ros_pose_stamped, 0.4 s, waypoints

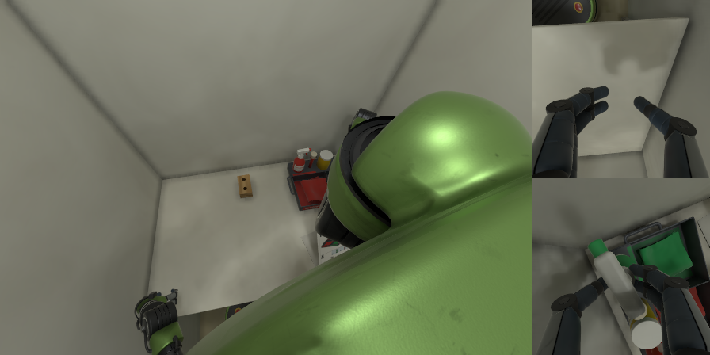R 345 -860 1001, -20 -14 -97, -71 71 4, 20, tips 0 -19 144, 12 19 147, -12 18 146. L 348 252 892, 30 -11 -95, 58 81 10, 34, tips 0 26 146, 12 -25 146, -12 -25 147. Base. Head -38 57. Camera 87 -47 1781, 42 -33 -84, -62 -78 0
right_pose: {position: {x: 0.3452, y: -0.8600, z: 1.0011}, orientation: {x: 0.382, y: -0.916, z: 0.027, w: 0.121}}
right_gripper: {position: 0.0205}
right_thumb: {thumb_x: 0.0000, thumb_y: -0.0190, thumb_z: 0.1445}
right_index: {index_x: 0.0115, index_y: 0.0190, index_z: 0.1468}
right_middle: {middle_x: -0.0115, middle_y: 0.0182, middle_z: 0.1461}
left_pose: {position: {x: 0.3483, y: 0.2525, z: 0.8921}, orientation: {x: 0.310, y: 0.936, z: -0.002, w: 0.163}}
left_gripper: {position: 0.0343}
left_thumb: {thumb_x: 0.0000, thumb_y: 0.0262, thumb_z: 0.1455}
left_index: {index_x: 0.0115, index_y: -0.0251, index_z: 0.1463}
left_middle: {middle_x: -0.0115, middle_y: -0.0253, middle_z: 0.1465}
base: {forward: 0.0000, left: 0.0000, turn_left: 0.000}
head: {pan: -0.669, tilt: 1.001}

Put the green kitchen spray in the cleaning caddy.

right_pose: {position: {x: 0.3454, y: -0.8596, z: 0.9772}, orientation: {x: 0.382, y: -0.916, z: 0.028, w: 0.122}}
right_gripper: {position: 0.0056}
right_thumb: {thumb_x: 0.0000, thumb_y: 0.0103, thumb_z: 0.1303}
right_index: {index_x: 0.0115, index_y: -0.0093, index_z: 0.1338}
right_middle: {middle_x: -0.0115, middle_y: -0.0075, middle_z: 0.1333}
left_pose: {position: {x: 0.3481, y: 0.2527, z: 0.8921}, orientation: {x: 0.310, y: 0.936, z: -0.003, w: 0.164}}
left_thumb: {thumb_x: 0.0000, thumb_y: 0.0267, thumb_z: 0.1454}
left_index: {index_x: 0.0115, index_y: -0.0254, index_z: 0.1467}
left_middle: {middle_x: -0.0115, middle_y: -0.0252, middle_z: 0.1465}
